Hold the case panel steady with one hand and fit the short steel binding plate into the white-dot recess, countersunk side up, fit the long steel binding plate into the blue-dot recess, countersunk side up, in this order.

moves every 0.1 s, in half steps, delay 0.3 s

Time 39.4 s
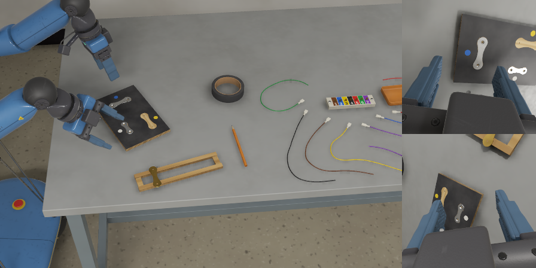C547 R444756487561577520463549421070e337740455 L434757547527596495552481416071e348739558

L500498500
hold
hold
hold
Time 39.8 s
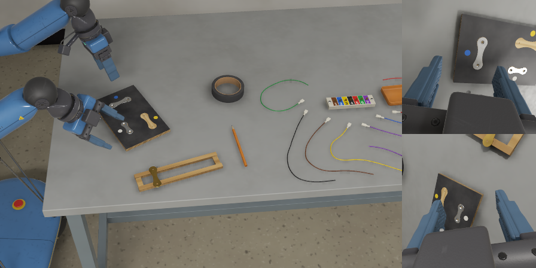C547 R444756488561577520463549421070e337740455 L433757547527596495552481417071e348739558

hold
hold
hold
hold
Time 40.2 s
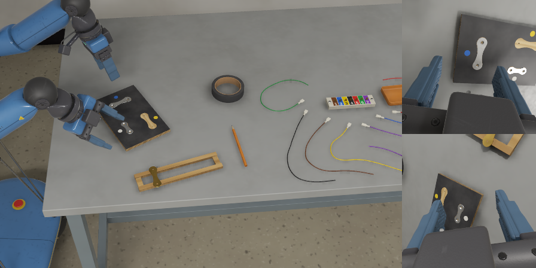C547 R444756488561577520463549421070e337740455 L433757547527596495552481417071e348739558

hold
hold
hold
hold
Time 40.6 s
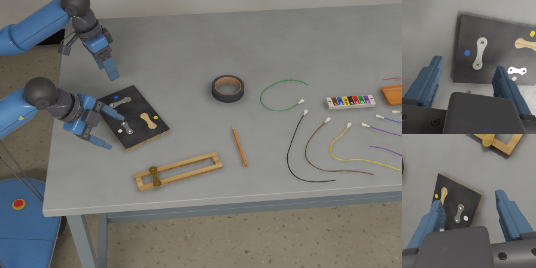C547 R444756488561577520463549421070e337740455 L433757547527596495552481417071e348739558

hold
hold
hold
hold
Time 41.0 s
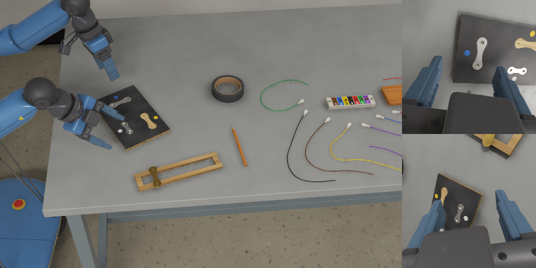C547 R444756488561577520463549421070e337740455 L433757547527596495552481417071e348739558

done
